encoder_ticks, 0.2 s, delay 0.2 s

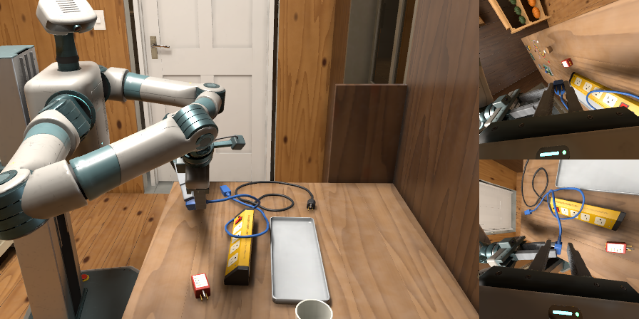R joints 118 92 -102 111 -56 91 30, 418 -453 178, 4 53 -85, -8 -84 -53, 42. L joints 83 -10 -92 108 -150 46 -49, 392 -415 146, 16 -89 -42, 27 45 -85, 26. Torso joints 588. Camera 391 -1361 666, 12 91 -40, 99 -13 -1
3393,3092,888,3312,1413,3081,2386,42,2992,1929,1001,3280,345,2571,1487,26,588

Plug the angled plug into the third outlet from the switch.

3367,3115,870,3182,1551,3074,2225,42,2909,1972,1025,3218,306,2375,1431,0,591
